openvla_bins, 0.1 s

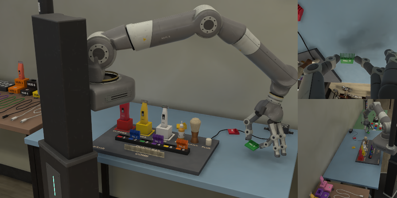R 440 168 1510, -30 90 30, 64 43 -63, 42, tips 0 -34 176, 30 112 167, 0 31 178, -30 114 165. Base. Camera 732, 0 -94 -33

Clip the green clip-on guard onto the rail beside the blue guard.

113 126 124 154 114 122 45 128 128 128 128 128 128 128 128 128 128 128 128 128 128 128
